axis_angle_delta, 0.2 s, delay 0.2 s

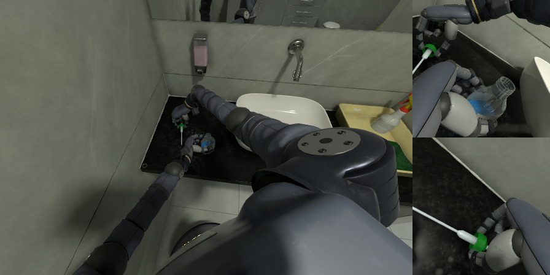R 632 -273 780, -9 6 -99, 55 83 0, 14, tips 15 25 124, 15 65 125, 7 43 71, -9 40 63, -21 39 57. L 438 -299 832, -19 -91 -38, -98 21 0, 43, tips 15 -15 125, 21 -72 126, 4 -74 126, -13 -71 122, -28 -90 109. Camera 108 -44 1464, 46 -35 -82, -61 -79 0

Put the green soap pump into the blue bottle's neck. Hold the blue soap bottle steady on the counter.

right position: 0.0 0.0 0.0; gripper: 0.0; thumb: 0.2 2.1 -0.6; index: 0.3 -2.0 -0.7; middle: 0.0 0.0 -0.4; ring: 0.0 0.0 -0.4; little: 0.0 0.1 -0.4
left position: 0.0 0.0 0.0; gripper: 2.5; thumb: 0.1 -1.7 -0.3; index: 0.0 0.9 -0.2; middle: 0.0 0.5 -0.1; ring: 0.0 0.1 -0.1; little: 0.0 0.0 0.0
